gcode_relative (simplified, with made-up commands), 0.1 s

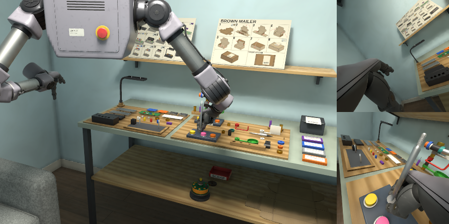R 390 -425 830, -10 31 -95, 96 27 -2, 18, tips 15 30 124, 22 63 126, 5 63 125, -12 41 57, -27 39 52. L 339 310 1030, 50 0 -86, -86 0 -50, 96, tips 15 12 123, 26 -105 124, 5 -106 125, -16 -106 122, -40 -102 103. Base. Camera -1063 -324 1377, 95 5 -30, 6 -100 2

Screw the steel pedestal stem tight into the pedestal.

T1 G91 G1 X0.0 Y0.0 Z0.0 A0.1 B0.0 C-9.2 S3.7
